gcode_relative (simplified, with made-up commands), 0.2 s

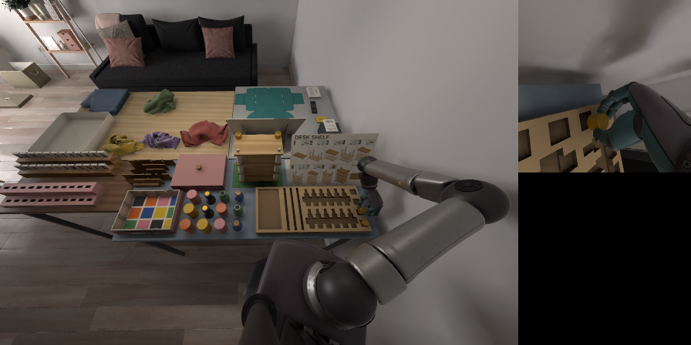R 469 -171 75, -31 12 -94, -39 -92 1, 23, tips 15 28 125, 24 66 126, 6 66 125, -10 43 56, -22 42 51. Camera 7 178 869, 49 20 -84, 38 -92 0

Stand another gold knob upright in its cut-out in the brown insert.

G91 G1 X0.9 Y-0.3 Z-2.1 A0.1 B0.4 C0.5 S8.4
M100 (thumb) -0.8 -2.7 0.4
